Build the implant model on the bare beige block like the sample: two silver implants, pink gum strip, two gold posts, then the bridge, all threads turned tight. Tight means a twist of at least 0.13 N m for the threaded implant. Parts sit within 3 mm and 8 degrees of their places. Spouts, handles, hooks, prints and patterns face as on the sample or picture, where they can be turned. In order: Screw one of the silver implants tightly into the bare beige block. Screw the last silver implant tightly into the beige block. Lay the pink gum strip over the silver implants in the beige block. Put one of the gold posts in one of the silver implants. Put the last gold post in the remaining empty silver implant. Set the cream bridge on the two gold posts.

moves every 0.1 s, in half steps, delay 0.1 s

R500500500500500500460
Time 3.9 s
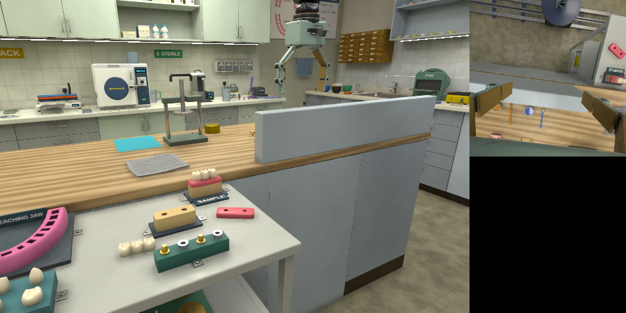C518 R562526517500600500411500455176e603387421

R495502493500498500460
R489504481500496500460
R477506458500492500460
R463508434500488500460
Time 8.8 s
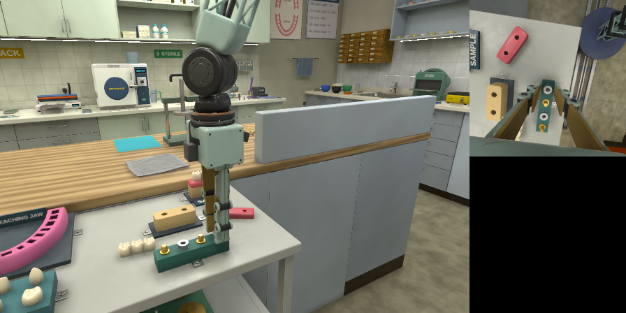C518 R488588389500600500545500411035e539398371

hold
hold
hold
hold
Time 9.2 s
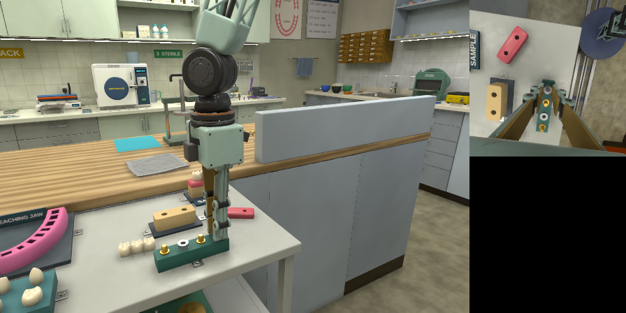C518 R488588389500600500545500411022e539398371

hold
R500498500
R500486500
R500472500500498500500
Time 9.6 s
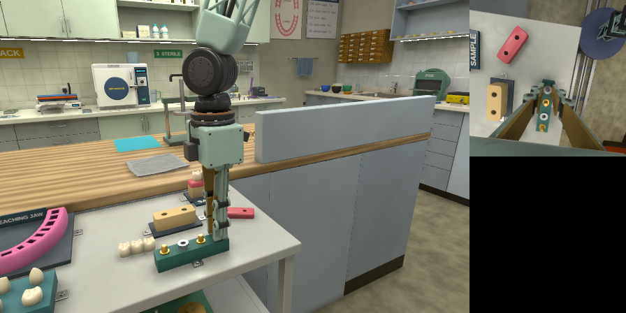C518 R488587389500600500545500411022e539397371

R500460500500492500500
R497454503500480500500
R489456514500458500500
R478464524500438500500
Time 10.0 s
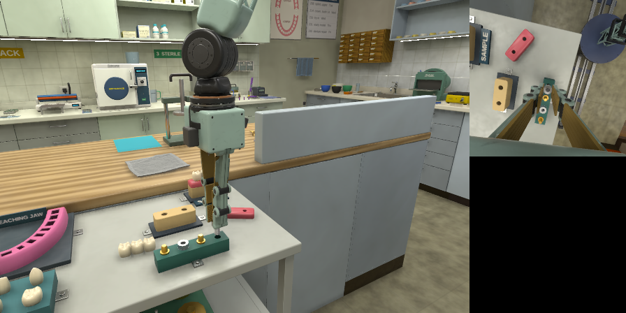C518 R487577390499600500560500420022e545392369

R471476533500428497500
R468482536501424498500
R469488539502422501500
R469492539500422503500
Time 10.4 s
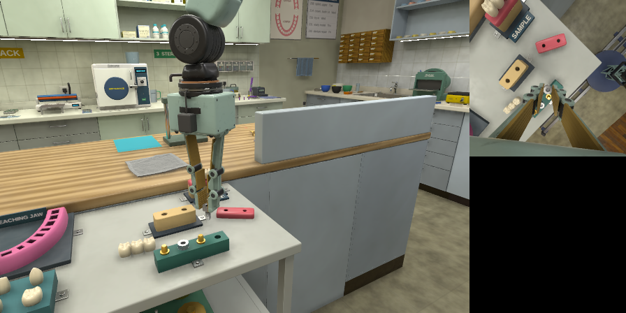C518 R481573398501600500593499464022e545393372

R466494539500424503500
R466496539502424501500
R467498541502422501500
R467500541502422501500
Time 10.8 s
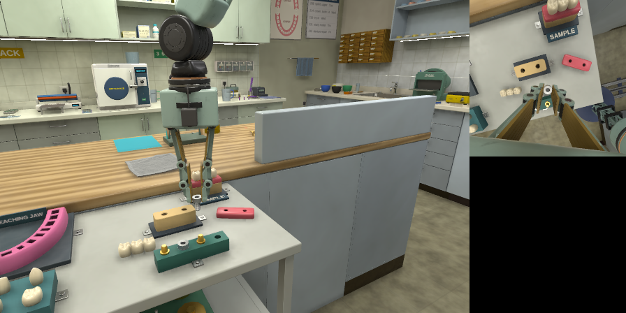C518 R474572406501600499598499521022e542397377

R466504539502422501500
R466506539502424501500
R467512538500434503500
R471518533500448503500
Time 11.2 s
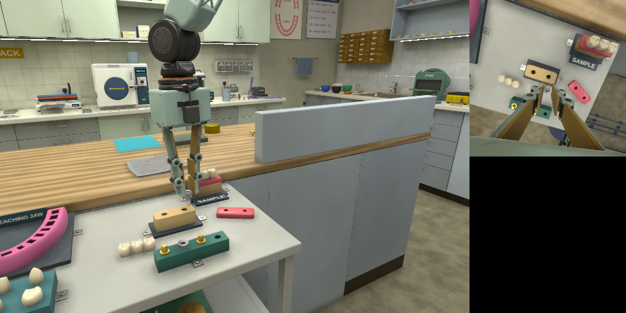C518 R467573415501600499572500569022e538402382

R481518523502468504500
R491518511503486503500
hold
hold
